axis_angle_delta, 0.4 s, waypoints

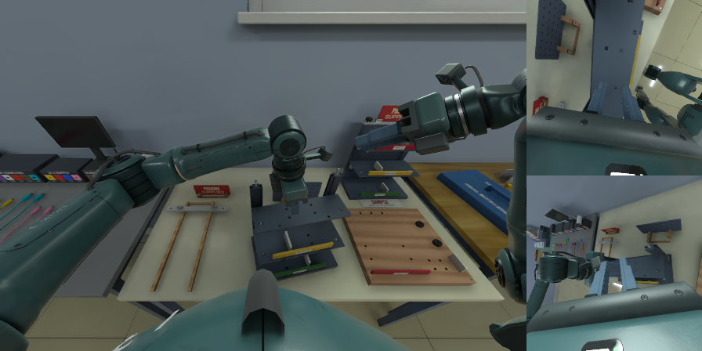R 426 -209 449, 46 61 -64, 35 -79 -50, 20. L 408 -79 274, 5 -18 -98, -99 -11 -3, 28. Base. Head 0 42. Camera 113 0 642, 74 0 -67, 0 -100 0

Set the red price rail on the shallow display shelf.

right position: 0.0 0.0 0.0; rotation: -0.69 -0.20 -0.70 0.1
left position: 0.0 0.0 0.0; rotation: -0.70 -0.10 0.71 0.1
base: -0.2 -1.0 0.0
